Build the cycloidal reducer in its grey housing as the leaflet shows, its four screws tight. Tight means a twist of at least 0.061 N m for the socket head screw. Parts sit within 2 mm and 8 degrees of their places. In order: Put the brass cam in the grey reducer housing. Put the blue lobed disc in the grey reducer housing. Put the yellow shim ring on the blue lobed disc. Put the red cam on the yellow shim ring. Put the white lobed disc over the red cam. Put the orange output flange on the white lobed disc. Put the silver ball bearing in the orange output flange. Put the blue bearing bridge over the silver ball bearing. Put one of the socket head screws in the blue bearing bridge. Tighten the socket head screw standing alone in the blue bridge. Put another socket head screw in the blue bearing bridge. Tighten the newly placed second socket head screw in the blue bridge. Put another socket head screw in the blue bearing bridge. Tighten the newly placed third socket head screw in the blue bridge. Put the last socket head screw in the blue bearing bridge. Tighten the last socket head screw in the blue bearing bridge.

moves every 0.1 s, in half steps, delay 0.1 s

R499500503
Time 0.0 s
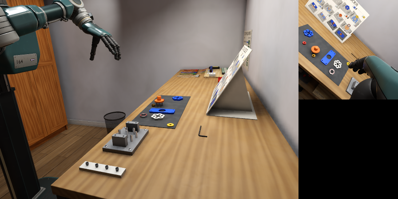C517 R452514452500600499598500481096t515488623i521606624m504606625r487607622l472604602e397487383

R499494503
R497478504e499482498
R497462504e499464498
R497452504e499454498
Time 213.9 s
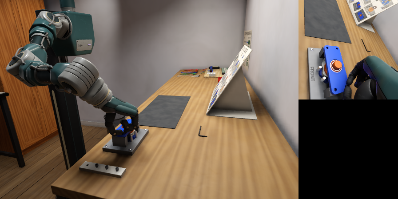C517 R477567380500600500585500552000t518535605i519554607m506543572r490540564l479539558e395516415

R497500504t501504499i501495498m500500497r500500497l500500498
Rt501505498m500500497r500500497l500500498
R497502504i501494497m500500497r500500497l500500498
hold
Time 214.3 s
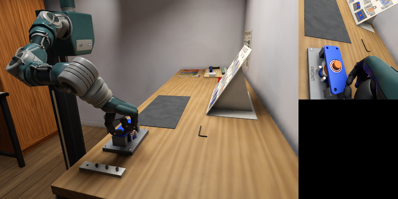C517 R477567380500600500585500552000t518535605i519554608m506543568r490540560l479540555e395516415

Rt501506498m500500497r500501497l501501498
hold
Rm500501498l500501498
hold
R499502503i501493496m500501498r500501499l500501499
hold
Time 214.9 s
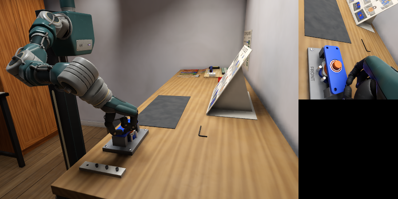C517 R477567380500600500585500552000t518535605i519554608m506544564r490541557l479541552e395516415

hold
Rr499501499l500500499
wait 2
R497502504500506500500
R497502504500518500500
R499502503500528500500
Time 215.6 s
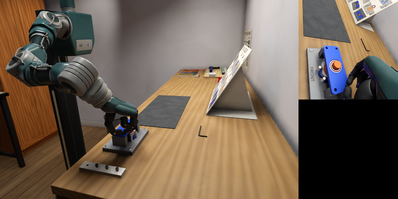C517 R477567380500600500587500549000t517535605i519554608m506545563r490542556l478541551e395516415

R499502503498532501500
R497502504498532501500
R497502504500532500500
R499502503500532500500
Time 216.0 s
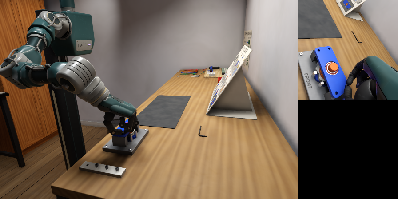C517 R477567380499600500596501528000t517535606i519554607m506545563r490542556l478541551e388518415

R500502504500532500500
R498502505500530500500
R498502505500530500500
R499502503500532500500
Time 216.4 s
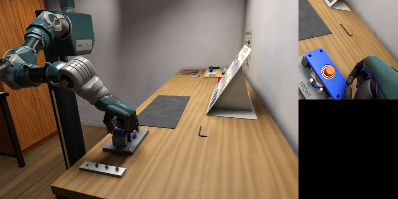C517 R477566380499600500600501506000t517535606i519554607m506545563r490542556l478541551e382519415

R499502503500532500500
R500502504500532500500
R498502505500532500500
R498502505500532500500
